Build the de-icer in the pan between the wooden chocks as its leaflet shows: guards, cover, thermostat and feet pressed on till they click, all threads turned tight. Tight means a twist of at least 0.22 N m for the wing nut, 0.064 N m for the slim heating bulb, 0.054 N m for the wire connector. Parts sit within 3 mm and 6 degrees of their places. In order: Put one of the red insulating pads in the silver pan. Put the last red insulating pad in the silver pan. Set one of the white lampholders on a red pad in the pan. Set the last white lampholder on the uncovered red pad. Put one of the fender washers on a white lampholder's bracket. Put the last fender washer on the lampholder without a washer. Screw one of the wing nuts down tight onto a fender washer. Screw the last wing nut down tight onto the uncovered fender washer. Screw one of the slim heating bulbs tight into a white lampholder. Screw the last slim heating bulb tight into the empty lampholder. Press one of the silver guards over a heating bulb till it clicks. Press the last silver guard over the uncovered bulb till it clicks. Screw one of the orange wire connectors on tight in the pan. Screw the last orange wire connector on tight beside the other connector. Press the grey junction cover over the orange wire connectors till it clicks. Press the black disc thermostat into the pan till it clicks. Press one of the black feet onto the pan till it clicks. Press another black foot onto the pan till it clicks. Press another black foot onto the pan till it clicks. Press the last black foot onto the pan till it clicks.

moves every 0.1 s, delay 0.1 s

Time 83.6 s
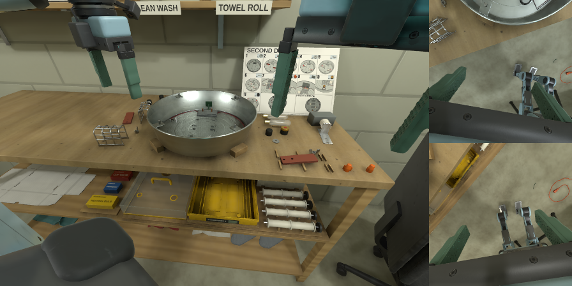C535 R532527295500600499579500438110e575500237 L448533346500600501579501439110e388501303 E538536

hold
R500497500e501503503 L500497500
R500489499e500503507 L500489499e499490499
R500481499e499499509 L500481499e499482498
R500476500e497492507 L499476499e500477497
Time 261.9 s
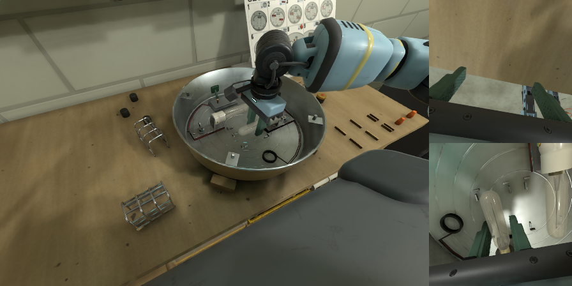C551 R529599339501600499453501588030e603541319 L382569237500600501590500543110e372525161 E474552

R502508496
R503499494
R502490496
R501484498
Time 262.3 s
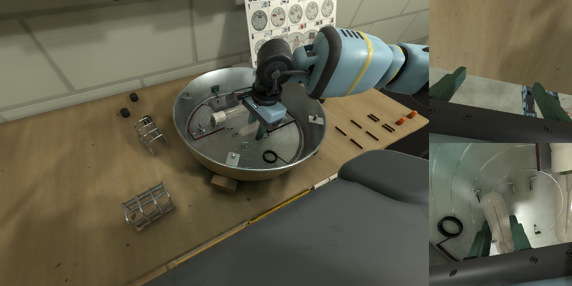C551 R530601337500600500453500588030e604542318 L382569237500600500590500543110e372525161 E474552

R501481499
R499485500
R497492504
R496501506
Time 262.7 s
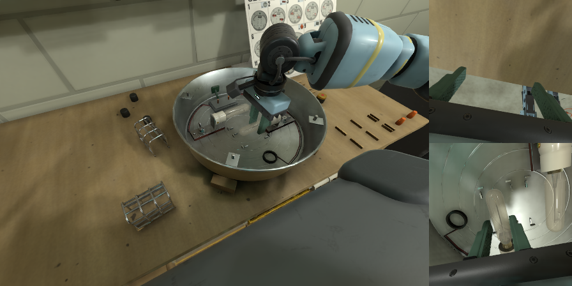C551 R529594338500600500453500588029e604540318 L382569237500600501590500543110e372525161 E474552

R498511504
R499517502
R499519502e500503500
R500516500
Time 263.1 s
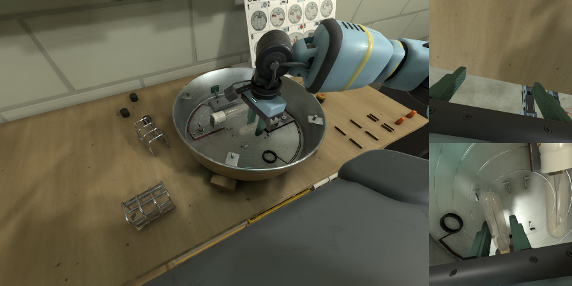C551 R529599339501600499453501588030e603542319 L382569237500600501590500543110e372525161 E474552

R502508496
R503499494
R502489497
R501484498
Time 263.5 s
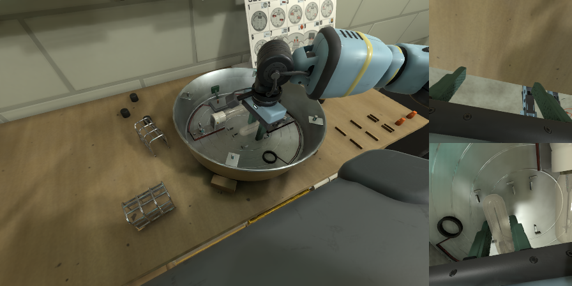C551 R530601338500600500453500588030e604542318 L382569237500600500590500543110e372525161 E474552

R500481499
R499485500
R497492504
R497501506
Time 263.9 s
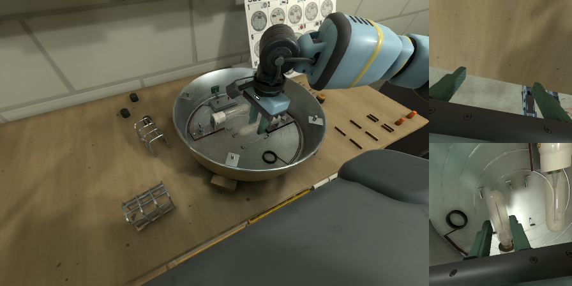C551 R529595338500600500453500588029e604540318 L382569237500600501590500543110e372525161 E474552

R498511504
R499517502
R499519502
R500516500
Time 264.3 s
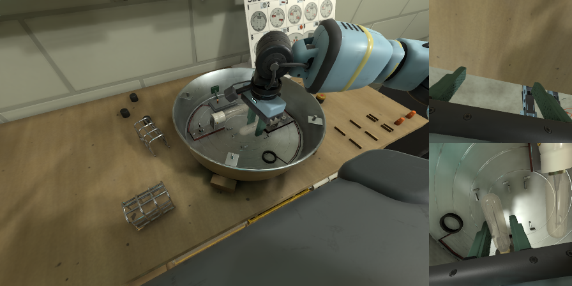C551 R529600339501600499453501588030e603542319 L382569237500600501590500543110e372525161 E474552

R502508496
R503499494
R502490497
R501484499
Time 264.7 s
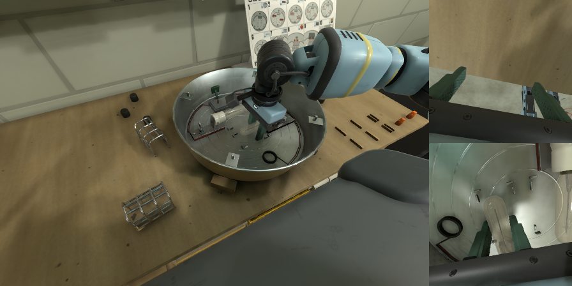C551 R530601337500600500453500588030e604543318 L382569237500600500590500543110e372525161 E474552

R501481499
R499484500e500490500
R497492504
R496502506
